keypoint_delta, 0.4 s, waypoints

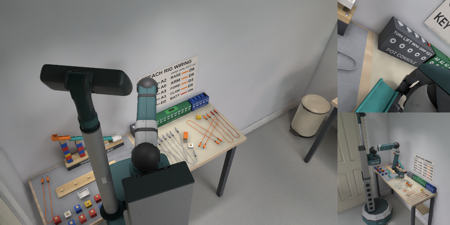R -100 1448 1090, 0 100 0, -2 0 100, 0, tips 17 37 105, 19 56 107, 6 43 65. Base. Camera 1449, 1 71 70, 100 -1 0

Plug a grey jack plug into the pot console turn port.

R512461514465493468474499476t502512493i502488493m500501498 B500500500
